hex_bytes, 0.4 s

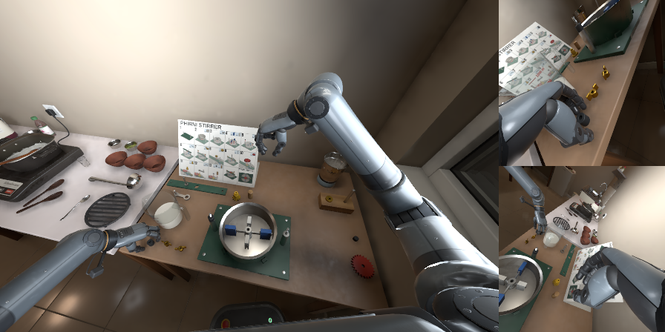R 64 347 404, 0 100 0, -93 0 36, 19, tips 17 29 124, 25 65 125, 6 65 125, -13 40 67. L -395 682 237, 5 100 5, -72 6 -69, 40, tips 16 -18 124, 26 -75 125, 6 -75 125, -13 -40 66. Base. Head -4 46. Camera 701, 0 72 70, 100 0 0

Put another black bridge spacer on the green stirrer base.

800800800800800800CCA800800800800800800800800800800800800800800800800800800B9680279A8007EE84D80080084A800800800800800800800800800
